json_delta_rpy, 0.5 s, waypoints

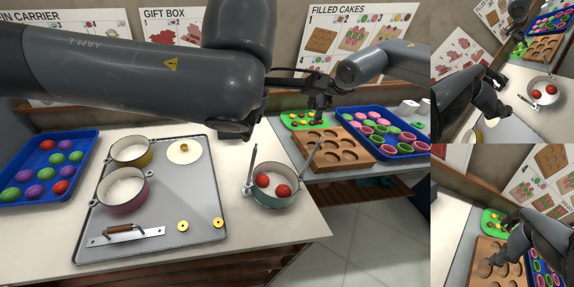R 624 -418 150, 0 0 -100, 94 -35 0, 76, tips 17 0 124, 28 93 125, 6 93 124, -13 40 67. L 429 -121 273, 2 0 -100, -89 45 -2, 30, tips 16 -14 123, 26 -78 125, 6 -44 75, -13 -40 67. Base. Head -7 43. Camera 132 -10 512, 72 -9 -69, -12 -99 0

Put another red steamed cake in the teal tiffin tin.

{"right": {"position": {"x": -0.2, "y": -0.2, "z": 0.0}, "thumb": {"thumb_x": -0.6, "thumb_y": 0.5, "thumb_z": 0.0}, "index": {"index_x": 0.1, "index_y": 0.1, "index_z": 0.0}, "middle": {"middle_x": 0.0, "middle_y": 0.2, "middle_z": 0.0}, "ring": {"ring_x": 0.0, "ring_y": 0.0, "ring_z": 0.5}}, "left": {"position": {"x": 30.5, "y": 199.3, "z": -1.6}, "rotation": {"roll": 4.2, "pitch": -2.7, "yaw": 3.8}, "thumb": {"thumb_x": 0.1, "thumb_y": 0.1, "thumb_z": 0.0}, "index": {"index_x": -0.1, "index_y": -0.2, "index_z": 0.0}, "middle": {"middle_x": 0.0, "middle_y": 0.0, "middle_z": 0.1}, "ring": {"ring_x": -0.1, "ring_y": 0.0, "ring_z": -0.5}}}
